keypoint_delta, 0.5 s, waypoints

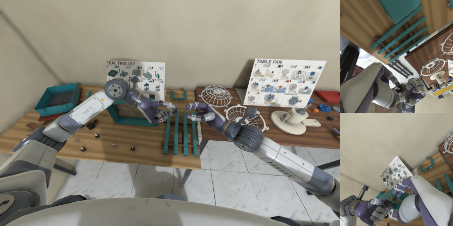R 79 347 306, -100 0 8, 8 14 99, 34, tips 15 22 124, 24 71 125, 6 71 125, -10 40 66, -22 39 59. L 13 348 311, 100 0 -8, 1 -100 9, 8, tips 16 -28 125, 16 -59 126, 6 -45 63, -11 -43 56, -22 -42 51. Base. Head 5 49. Camera 619, 0 76 65, 100 0 0

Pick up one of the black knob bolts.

R454490508501513498499512490t500500500i500500500m500500500r500500500l501500500 L500500500500508499500491501t501489497i501511496m500500500r500500500l501501501 E500500
